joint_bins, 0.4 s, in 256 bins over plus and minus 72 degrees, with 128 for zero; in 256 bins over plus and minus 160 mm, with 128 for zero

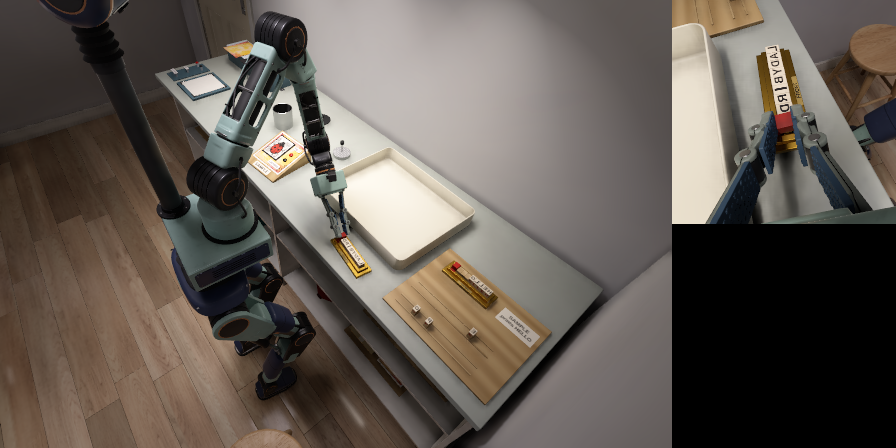R joints -21 40 -4 129 128 -51 156, 337 -93 858, -13 -71 -69, -99 7 12, 18. Torso joints 358. Base. Camera -96 -673 1714, 38 54 -75, 83 -55 3

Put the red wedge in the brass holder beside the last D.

122 128 124 134 120 135 146 0 128 128 128 128
